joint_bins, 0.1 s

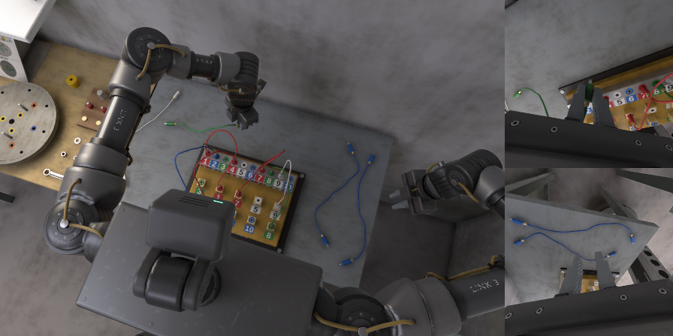R joints 98 62 -122 109 -59 12 21, 412 -380 198, -13 28 -95, -91 -42 0, 21. L joints 92 9 -120 85 -66 9 -51, 521 128 165, -9 7 -99, -59 -80 0, 13. Torso joints 895. Base. Camera 83 -101 1238, 27 13 -95, 31 -95 -4

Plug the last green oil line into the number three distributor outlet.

128 128 128 128 128 128 128 49 127 126 128 121 121 139 131 0 128 128 128 128
